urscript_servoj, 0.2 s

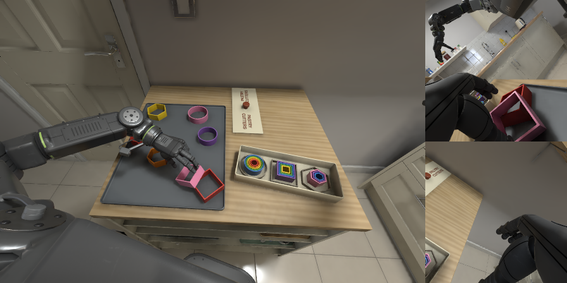R joints -6 124 23 118 -78 57 -136, 466 -294 321, 0 0 -100, 100 0 0, 81, tips 13 -10 103, 18 89 104, 3 90 105, -11 90 102, -24 88 86. L joints 31 74 -50 112 138 -61 -89, 358 196 70, -6 -47 -88, 12 87 -47, 78, tips 12 6 105, 20 -84 105, 5 -85 106, -8 -34 56, -18 -33 50. Torso joints 704. Base. Head 18 51. Camera 125 24 529, 60 20 -77, 32 -95 0
servoj([-0.1110, 2.1689, 0.3983, 2.0597, -1.3604, 0.9942, -2.3766]) # right
rq_move(0) # right
set_thumb([0.013, -0.010, 0.103]) # right
set_index([0.018, 0.089, 0.104]) # right
set_middle([0.003, 0.090, 0.105]) # right
set_ring([-0.011, 0.090, 0.102]) # right
set_little([-0.024, 0.088, 0.086]) # right
servoj([0.5459, 1.2957, -0.8702, 1.9583, 2.4058, -1.0685, -1.5541]) # left
rq_move(8) # left
set_thumb([0.012, 0.006, 0.105]) # left
set_index([0.020, -0.084, 0.105]) # left
set_middle([0.005, -0.085, 0.106]) # left
set_ring([-0.008, -0.034, 0.056]) # left
set_little([-0.018, -0.033, 0.050]) # left
set_torso([0.704])
set_base([0.000, 0.000, 0.0000])
set_head([0.3211, 0.8830])

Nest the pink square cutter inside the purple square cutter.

servoj([0.5310, 1.2693, -0.8837, 1.9446, 2.3884, -1.0566, -1.5610]) # left
set_ring([-0.008, -0.034, 0.055]) # left
